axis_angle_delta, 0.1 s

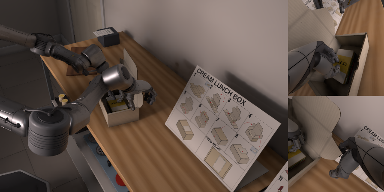R 726 -187 146, 4 9 -99, 95 32 7, 57, tips 13 14 134, 25 87 136, 6 87 136, -11 87 131. L 666 -10 55, 0 -1 -100, -77 63 0, 12, tips 18 -43 129, 24 -68 133, 6 -73 133, -12 -81 131. Base. Camera 418 -1110 920, 26 75 -60, 94 -33 0

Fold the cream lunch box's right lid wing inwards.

right position: 0.0 0.0 0.1; gripper: 5.6; thumb: 0.0 0.1 0.1; index: 0.0 0.0 0.0; ring: 0.0 0.0 0.0
left position: -0.1 0.1 -0.5; rotation: 0.93 -0.01 -0.36 0.1; gripper: 3.8; thumb: -0.4 2.0 0.5; index: 0.1 -1.3 0.3; middle: 0.0 -0.7 0.3; ring: 0.0 0.1 0.0
